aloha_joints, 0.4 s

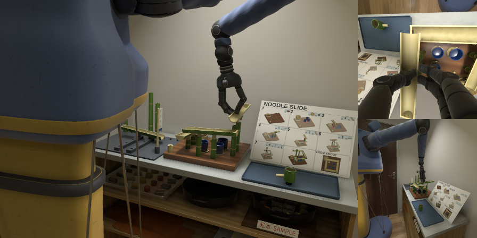R joints 110 52 -129 117 -75 -9 72, 657 -428 1040, 5 -24 -97, 19 96 -22, 0, tips 0 -12 176, 15 10 177, -15 10 178. Torso joints 868. Base. Camera -751 -499 1341, 94 22 -24, 23 -97 3
[1.919, 0.907, -2.250, 2.041, -1.308, -0.152, 1.262, 0.00, 0.000, -0.012, 0.176, 0.015, 0.010, 0.177, -0.015, 0.010, 0.178, 0.868, 0.000, 0.000, 0.000]

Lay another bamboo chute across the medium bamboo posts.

[1.904, 0.894, -2.245, 2.042, -1.301, -0.162, 1.278, 0.00, 0.000, 0.001, 0.169, 0.015, 0.000, 0.173, -0.015, -0.001, 0.173, 0.868, 0.000, 0.000, 0.000]
